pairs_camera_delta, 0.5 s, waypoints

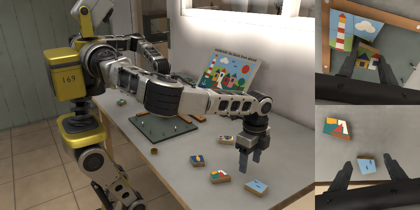R 291 184 813, 4 90 43, 76 -30 57, 65. L 28 16 1227, 5 91 42, 50 34 -80, 42. Base. Camera 601, -5 -91 -42

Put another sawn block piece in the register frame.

R: position x=+16 y=+13 z=-32 rotation rx=-0.3 ry=-1.0 rz=-0.7 | L: position x=+0 y=+0 z=+0 rotation rx=-0.1 ry=+0.0 rz=+0.0 grip=-1 | base forward=+0 left=+0 turn_left=+0.0
